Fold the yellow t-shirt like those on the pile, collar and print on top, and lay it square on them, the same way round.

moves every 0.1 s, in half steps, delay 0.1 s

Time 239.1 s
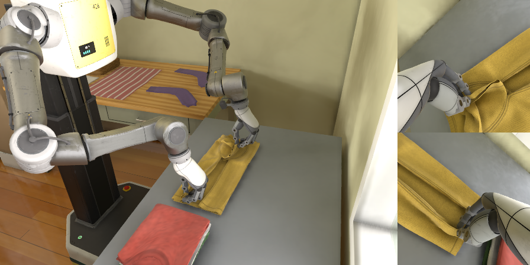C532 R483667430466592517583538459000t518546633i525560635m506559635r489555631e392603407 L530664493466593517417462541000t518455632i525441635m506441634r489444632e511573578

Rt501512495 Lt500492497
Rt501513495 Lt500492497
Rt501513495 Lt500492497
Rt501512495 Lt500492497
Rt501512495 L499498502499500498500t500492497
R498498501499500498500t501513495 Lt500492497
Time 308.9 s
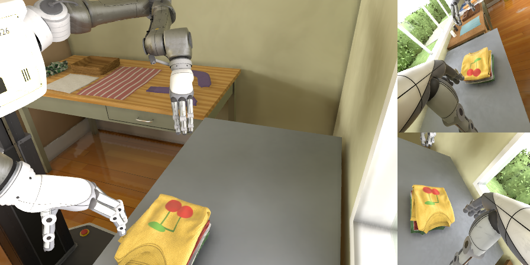C532 R442608345500600500595500532104t509490633i525612635m507613636r489614632e337540305 L481613451500600500493500600103t509510633i525388635m506388636r488387631e460546561

hold
hold
hold
hold
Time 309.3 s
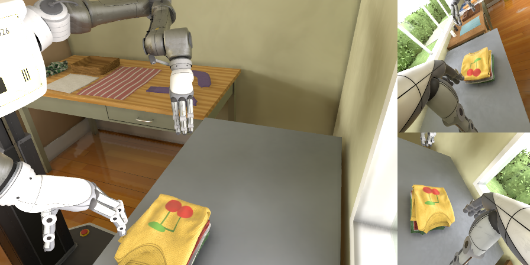C532 R442608345500600500595500532104t509490633i525612635m507613636r489614632e337540305 L481613451500600500493500600103t509510633i525388635m506388636r488387631e460546561

hold
hold
hold
hold
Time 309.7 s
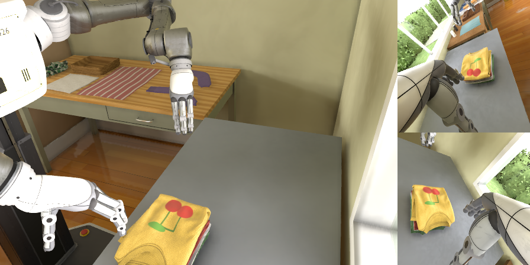C532 R442608345500600500595500532104t509490633i525612635m507613636r489614632e337540305 L481613451500600500493500600103t509510633i525388635m506388636r488387631e460546561

done
